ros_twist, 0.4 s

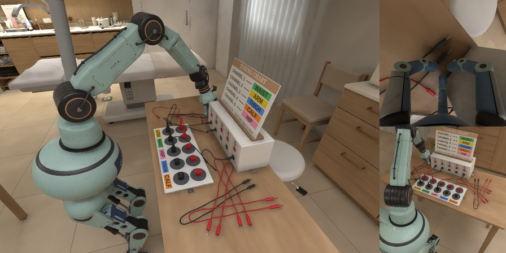R 582 194 31, 33 -12 -93, 15 -97 18, 21, tips 0 -18 133, 16 9 133, -16 9 133. Base. Camera 232 -704 612, 18 80 -57, 97 -24 -2

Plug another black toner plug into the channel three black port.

twist: {linear: {x: 0.036, y: 0.005, z: -0.062}, angular: {x: 0.00, y: 0.01, z: -0.04}}
gripper: {position: 0.021}
thumb: {thumb_x: 0.000, thumb_y: 0.000, thumb_z: 0.000}
index: {index_x: 0.000, index_y: 0.000, index_z: 0.000}
middle: {middle_x: 0.000, middle_y: 0.000, middle_z: 0.000}
cmd_vel: {linear: {x: 0.000, y: 0.000}, angular: {z: 0.000}}
